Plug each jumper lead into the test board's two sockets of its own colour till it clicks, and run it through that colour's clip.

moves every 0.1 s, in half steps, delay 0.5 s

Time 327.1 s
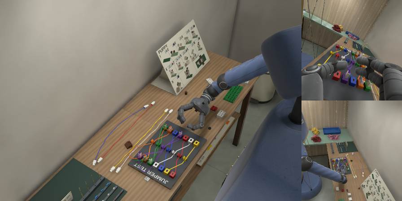C544 R542837551436524427425463554019t500478659i515520660m485520660e671724566

R498500486516562488500
R496502485517566497500
R496504485517566501500e501528494
R498506486516560509500e482546501
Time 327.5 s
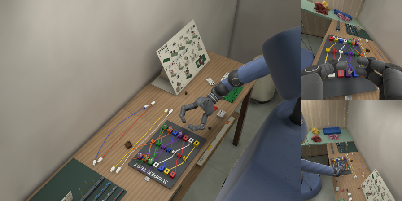C544 R541838549425551458439471574019t500478659i515520660m485520660e688716560

R497506488515552515500e471564502
R497508488513548519500e459588499
R493510490513544521500e447604496
R490518493513540521500e436618491
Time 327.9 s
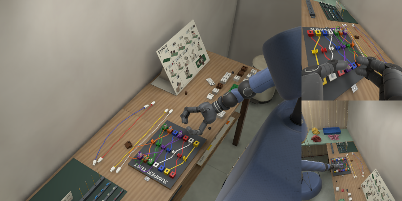C544 R541838548419559501475465590019t500478659i515520660m485520660e693717557

R485526500512530518500e438608488
R480534506508516512500e451574492
R481530509
R489516504
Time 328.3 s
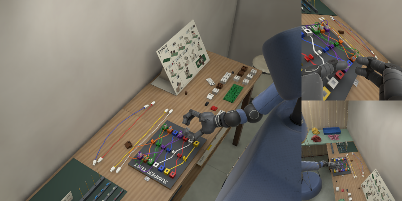C544 R540839547421550536514457589019t500478659i515520660m485520660e685733557

hold
hold
R489494500
R479490502t500504500i500496500m500496500
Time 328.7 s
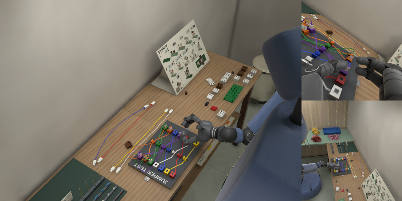C544 R537845549424539552533455583019t500478659i515520660m485520660e676749555

Rt500505500i500495500m500495500
R495496498i500495500
Rt500504500i500495500m500495500
Rt500503500i500495500m500495500
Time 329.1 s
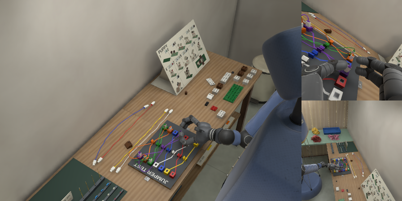C544 R536846549424539552533455583019t500478659i515520660m485520660e675750555

Rt500503500i500495500m500495500
Rt500504500i500495500m500495500
Rt500504500i500495500m500495500
Rt500504500i500496500
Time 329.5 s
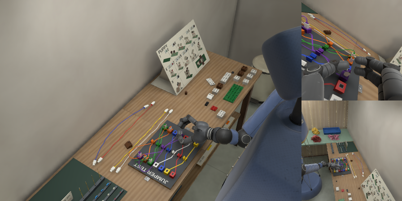C544 R533845550424539552533454583010t500483659i515516660m485516660e674750556

Rt500504500
Rt500504497i500496498m500496498
Rt500510493i500491495m500491495
Rt500515489i500486492m500486492
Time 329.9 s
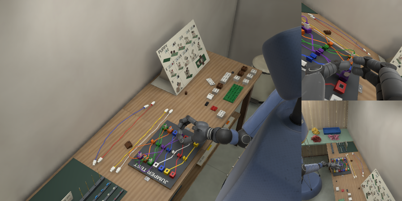C544 R533845550424539552533454583000t500487659i515510660m485510660e674750556

Rt500516489i500486492m500486492
hold
Ri500488493
Rt500514491m500488493
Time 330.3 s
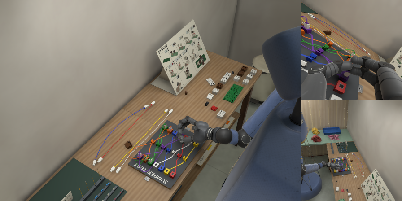C544 R533845550424539552533454583000t500492658i515506660m485506659e674750556

Ri500488493
hold
Ri500487492
Rt500514490m500487492
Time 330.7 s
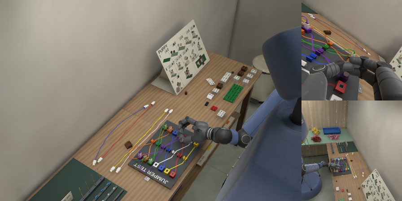C544 R533845550424539552533454583000t500495656i515503658m485503658e674750556

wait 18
R500504500
R498514504
R499518502
R501520498
R501518498m500487493
hold
hold
hold
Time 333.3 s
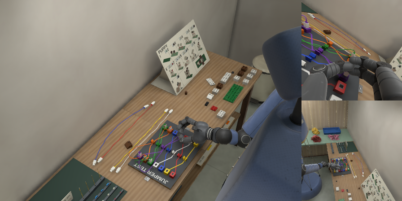C544 R533847551424539552534454582000t500495656i515503658m485503658e673751555

hold
R501516498
R501518498
hold
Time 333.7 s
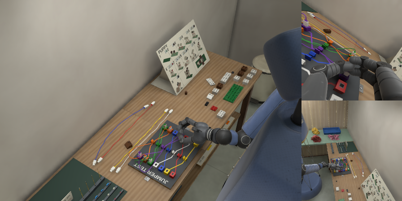C544 R533848551424539552533454582000t500496655i515503658m485504657e673751555

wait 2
R501502498t500513491
R502488496m500486494
R504486495t500507494i500494495m500493496
R509486491t500500499i500501499m500501499
R512494488t500486503i500514502m500515502e504494502
R513500490t500484503i500515502m500515502
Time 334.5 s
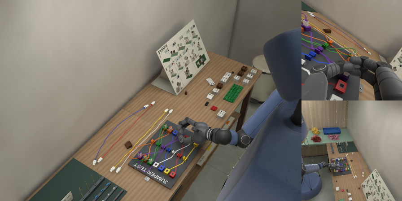C544 R533847551424540552533454583000t500496656i515503658m485504658e673751555

R507502494i500514502m500514502
hold
hold
hold
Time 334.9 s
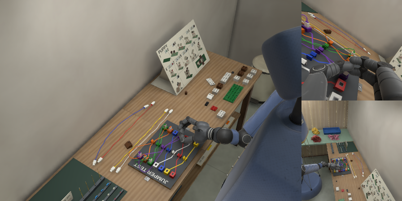C544 R535846550424539552533455583000t500493656i515506658m485506658e675750555

R502466496501500498500
R500440500501500494500
R484452517501494483500
R465478535502490470500
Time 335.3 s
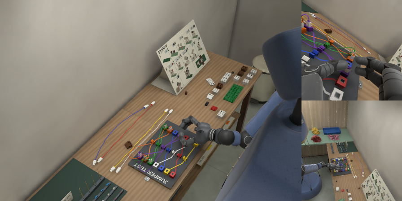C544 R536847549424539552533455583018t500479659i515519660m485519660e675750555

R459490548504488462500e488428532
R459494548504486462500
R462496547501484463500
R465498544500484465500
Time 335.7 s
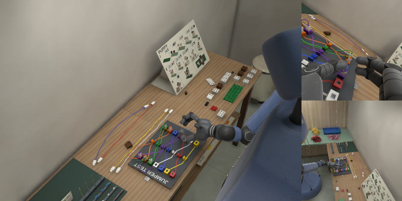C544 R535839550426543551529452583019t500479659i515520660m485520660e678743557

R464498543500484465500
R461502544498484464500
R457500547496482463500e426466533
R456502550495478461500
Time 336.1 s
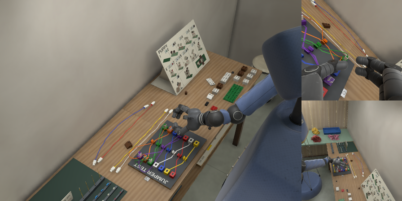C544 R526839561434560546507445583019t500479659i515520660m485520660e674732563

R452502553496478459500
R450504554494476458500
R442504562492470453500
R437504568491466452500
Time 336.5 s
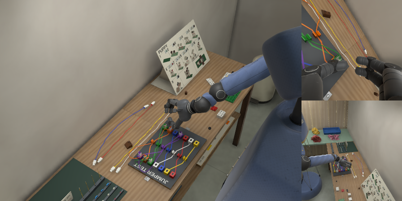C544 R518840571446574539483445582019t500479659i515520660m485520660e662725569

R436504566490466454500
R444506558487468459500
R448504554486470463500
R451508551487472466500
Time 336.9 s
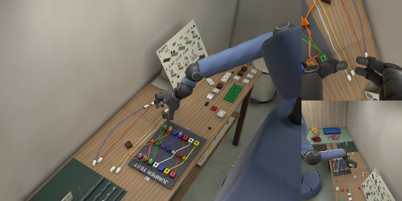C544 R508842584464589527453457577019t500479659i515520660m485520660e639721574

R454520545489474471500
R459532539489476475500e345514460
R473542525492484483500e377522461
R487550510
